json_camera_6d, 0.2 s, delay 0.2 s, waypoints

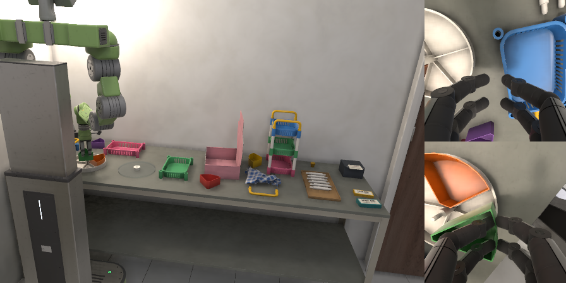R -720 70 1860, -6 94 34, 44 34 -83, 0, tips 18 -6 146, 18 7 146, -18 7 146, -18 -7 146. L -899 -26 2014, -5 93 35, -93 -18 33, 15, tips 18 15 147, 18 -16 146, -18 -16 146, -18 16 146. Base. Camera 1635, 5 -93 -35
{"right": {"position": [-0.720, 0.070, 1.860], "rotation": [0.896, -0.097, 0.433, 0.439, 0.336, -0.833], "gripper": 0.000, "thumb": [0.018, -0.006, 0.146], "index": [0.018, 0.007, 0.146], "middle": [-0.018, 0.007, 0.146], "ring": [-0.018, -0.007, 0.146]}, "left": {"position": [-0.899, -0.026, 2.014], "rotation": [-0.375, 0.310, -0.874, -0.925, -0.178, 0.334], "gripper": 0.015, "thumb": [0.018, 0.015, 0.147], "index": [0.018, -0.016, 0.146], "middle": [-0.018, -0.016, 0.146], "ring": [-0.018, 0.016, 0.146]}, "base": [0.000, 0.000, 0.000]}

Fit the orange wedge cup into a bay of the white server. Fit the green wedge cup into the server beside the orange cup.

{"right": {"position": [-0.714, 0.082, 1.871], "rotation": [0.898, -0.095, 0.430, 0.435, 0.332, -0.837], "gripper": 0.000, "thumb": [0.018, 0.010, 0.137], "index": [0.018, -0.016, 0.133], "middle": [-0.018, -0.014, 0.135], "ring": [-0.018, 0.014, 0.135]}, "left": {"position": [-0.899, -0.026, 2.014], "rotation": [-0.379, 0.303, -0.874, -0.924, -0.175, 0.340], "gripper": 0.015, "thumb": [0.018, 0.016, 0.146], "index": [0.018, -0.016, 0.146], "middle": [-0.018, -0.017, 0.146], "ring": [-0.018, 0.015, 0.146]}, "base": [0.000, 0.001, 0.000]}
